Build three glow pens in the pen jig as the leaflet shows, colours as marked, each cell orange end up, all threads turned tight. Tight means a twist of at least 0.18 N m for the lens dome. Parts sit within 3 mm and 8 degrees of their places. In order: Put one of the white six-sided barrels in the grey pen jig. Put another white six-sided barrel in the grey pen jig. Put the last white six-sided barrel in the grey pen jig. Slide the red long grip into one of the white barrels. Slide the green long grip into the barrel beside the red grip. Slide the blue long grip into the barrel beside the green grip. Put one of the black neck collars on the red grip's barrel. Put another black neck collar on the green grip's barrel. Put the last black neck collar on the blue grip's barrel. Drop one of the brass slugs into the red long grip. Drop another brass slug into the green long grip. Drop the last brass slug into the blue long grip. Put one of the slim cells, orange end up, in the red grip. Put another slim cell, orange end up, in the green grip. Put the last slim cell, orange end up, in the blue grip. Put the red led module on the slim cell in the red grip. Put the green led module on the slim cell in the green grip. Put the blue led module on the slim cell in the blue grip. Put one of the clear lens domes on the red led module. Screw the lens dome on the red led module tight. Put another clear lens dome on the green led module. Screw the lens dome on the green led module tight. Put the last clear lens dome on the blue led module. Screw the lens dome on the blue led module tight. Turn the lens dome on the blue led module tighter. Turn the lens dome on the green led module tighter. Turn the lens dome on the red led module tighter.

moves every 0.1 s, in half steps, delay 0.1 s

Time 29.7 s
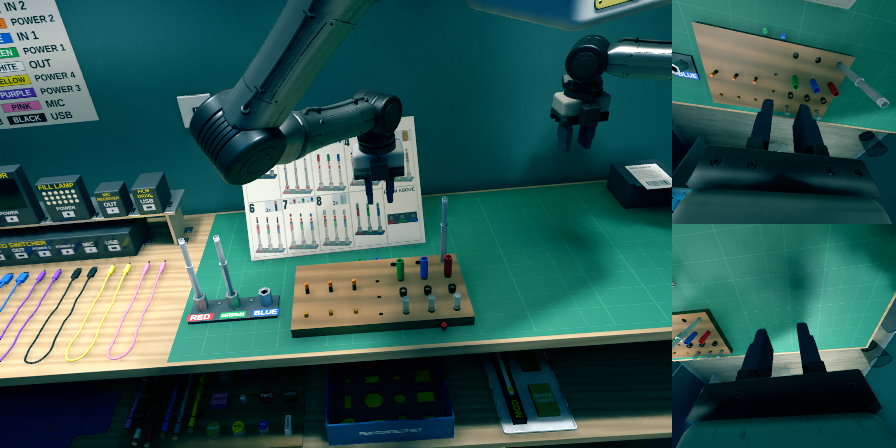C534 R613634504500600500600500508032e682579461 L513640480500600500600500500028e461572417

L613498522e565540551
L610498522e570538549
L600504518e568534542
L570516513
L538526508
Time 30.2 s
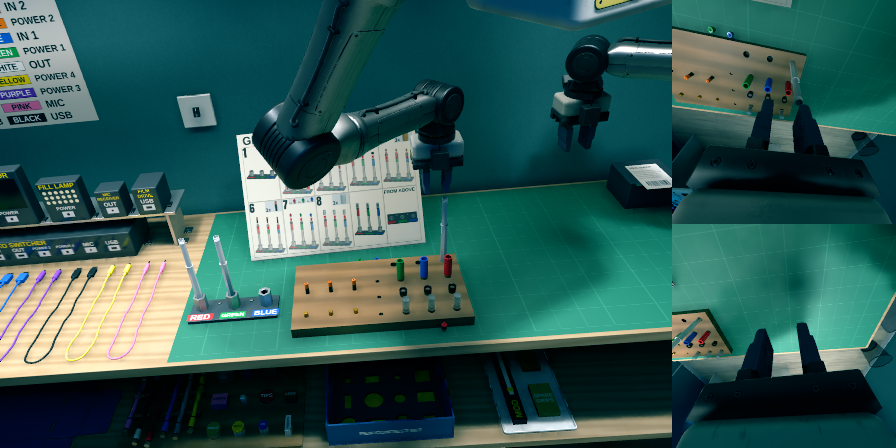C534 R613634504500600500600500508032e682579461 L540640484500600500600500499028e478583429

L513520502
hold
hold
hold
L500524500
